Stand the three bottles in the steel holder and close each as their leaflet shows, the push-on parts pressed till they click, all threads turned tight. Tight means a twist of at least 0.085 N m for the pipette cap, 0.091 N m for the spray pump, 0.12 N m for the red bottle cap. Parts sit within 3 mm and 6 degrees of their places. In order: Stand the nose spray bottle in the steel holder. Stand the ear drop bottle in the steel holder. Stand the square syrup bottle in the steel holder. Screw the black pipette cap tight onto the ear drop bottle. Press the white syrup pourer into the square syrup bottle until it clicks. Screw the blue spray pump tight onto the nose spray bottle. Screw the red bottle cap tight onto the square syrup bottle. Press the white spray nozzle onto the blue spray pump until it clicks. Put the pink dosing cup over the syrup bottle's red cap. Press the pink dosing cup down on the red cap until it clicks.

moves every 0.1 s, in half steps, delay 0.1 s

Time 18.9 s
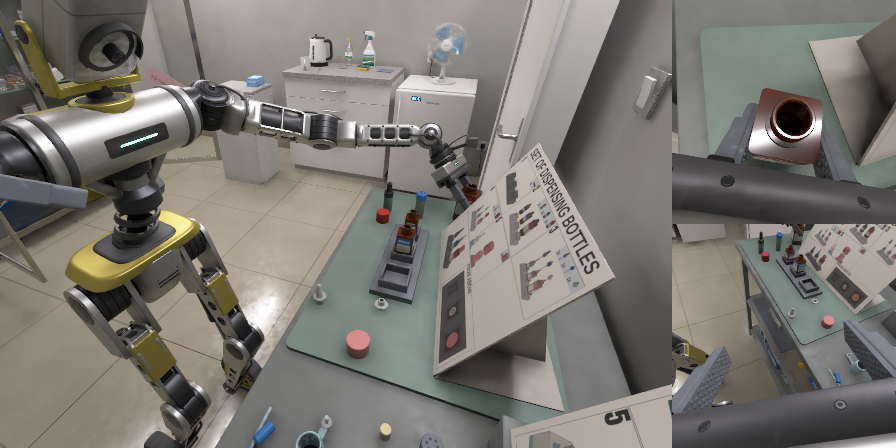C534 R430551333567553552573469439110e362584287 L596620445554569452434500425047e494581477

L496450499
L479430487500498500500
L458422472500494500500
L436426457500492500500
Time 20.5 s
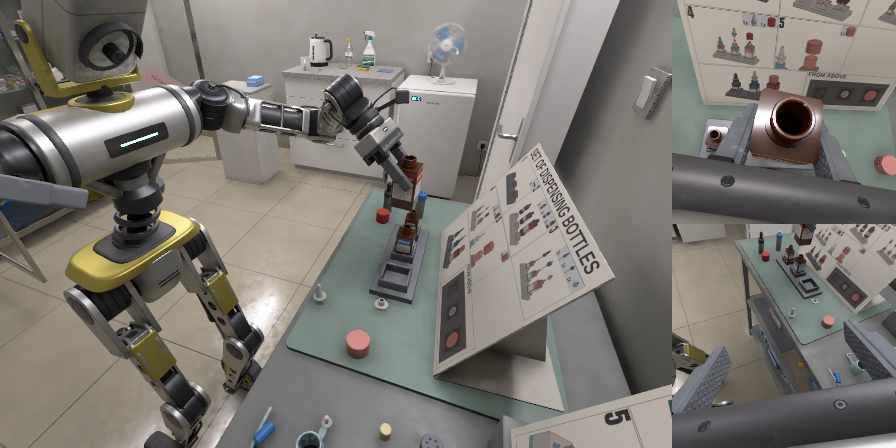C534 R430551333567553552573469439110e362584287 L541582400565569469456500410047e493578481

L473570420498490499500
L495586437497492501500
L510588455499494502500
L517578474500494500500
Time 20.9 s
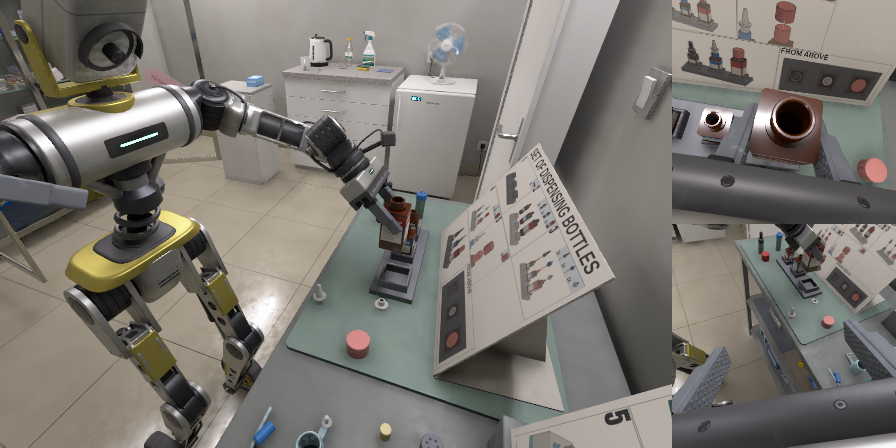C534 R430551333567553552573469439110e362584287 L536597384567569473463500407047e495586466

L515562486
L510534495500498500500
hold
L500500500
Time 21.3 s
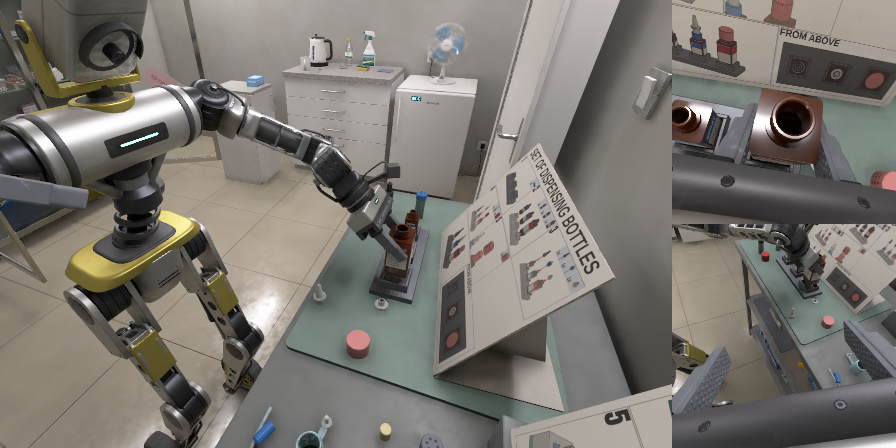C534 R431551333567553552573469439110e362584287 L539608381568569475465500406047e493591463

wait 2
L499506502
L499512502
L500516500
L500516500
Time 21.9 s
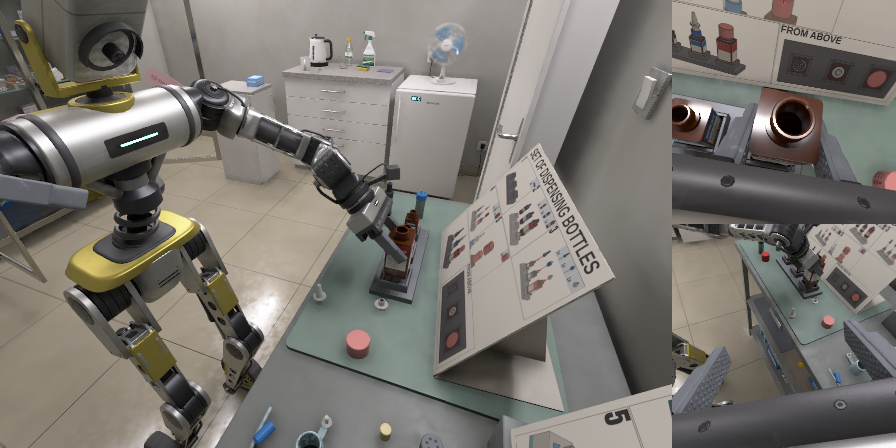C534 R430551333567553553573469439110e362584287 L539609381567569475465500406047e493592464

L500516500
L500516500
L500518500
L500518500
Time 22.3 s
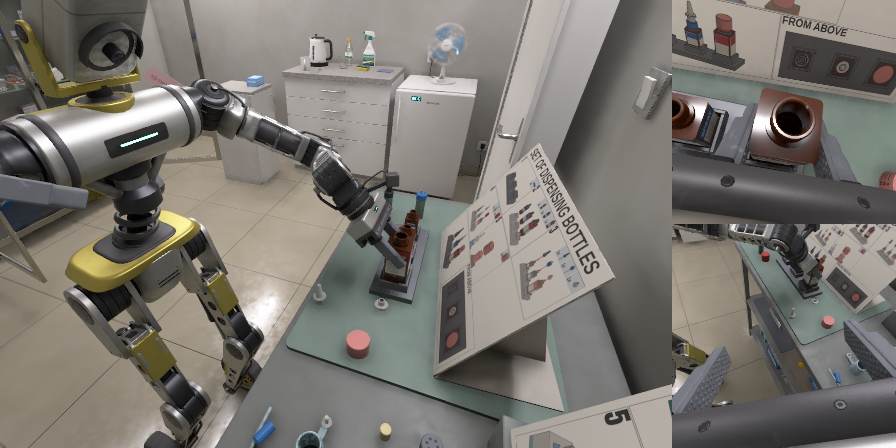C534 R430551333567553553573469439110e362584287 L539613381567569475465500406047e492593464

L500514500
L500510500
hold
hold
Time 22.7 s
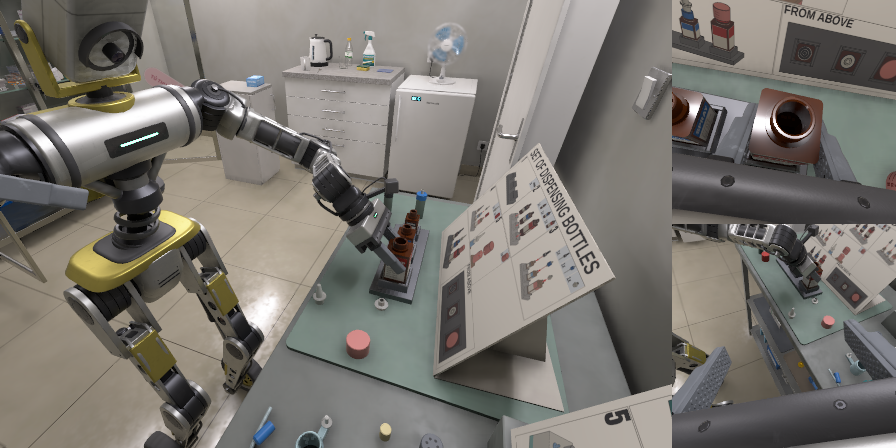C534 R430551333567553553573469439110e362584287 L539616381567569475465500406047e491594464

L500500500500500500516
hold
hold
hold
